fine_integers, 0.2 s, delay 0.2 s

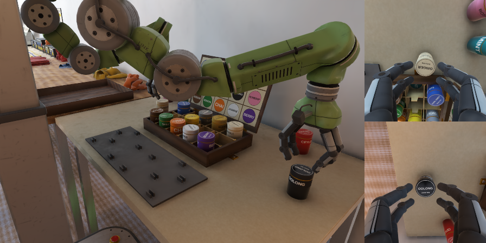R 394 -495 881, 0 0 -100, -1 100 0, 49, tips 19 -33 146, 18 33 146, -18 32 146, -18 -33 147. L 426 138 880, 0 0 -100, 100 1 0, 49, tips 18 32 146, 18 -32 146, -18 -32 147, -18 33 146. Base. Camera -155 -707 1189, 58 71 -39, 78 -63 1
39437,-49452,88140,207,-31393,-30,4945,1871,-3265,14617,1842,3279,14620,-1842,3246,14650,-1842,-3259,14681,42565,13792,88029,-22152,-22268,28,4875,1810,3231,14616,1842,-3244,14646,-1842,-3240,14654,-1842,3262,14637,0,0,0

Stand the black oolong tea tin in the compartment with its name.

39444,-49473,88129,206,-31395,-12,4981,1871,-3246,14620,1842,3308,14623,-1842,3256,14647,-1842,-3235,14670,42555,13916,84743,-22149,-22270,46,4355,1810,2931,14616,1842,-2844,14646,-1842,-2840,14654,-1842,2912,14637,-6,-13,0
